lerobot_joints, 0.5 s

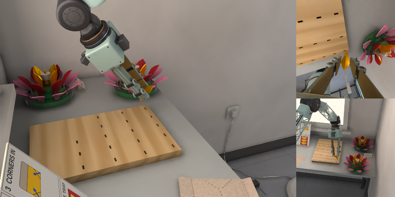R joints -15 49 86 -22 75 8, 762 67 112, -36 -46 -81, 38 -87 32, 39. Torso joints 28. Base. Camera 465 843 506, 29 -84 -46, -94 -33 0
{"j1.pos": -14.6, "j2.pos": 48.9, "j3.pos": 86.4, "j4.pos": -21.6, "j5.pos": 75.4, "j6.pos": 7.5, "grip.pos": 22, "t1.pos": 28.0, "forward.pos": 0.0, "left.pos": 0.0, "turn_left.pos": 0.0}

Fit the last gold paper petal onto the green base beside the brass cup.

{"j1.pos": -13.5, "j2.pos": 54.9, "j3.pos": 76.8, "j4.pos": -20.2, "j5.pos": 89.2, "j6.pos": -12.6, "grip.pos": 22, "t1.pos": 28.0, "forward.pos": 0.0, "left.pos": 0.0, "turn_left.pos": 0.0}
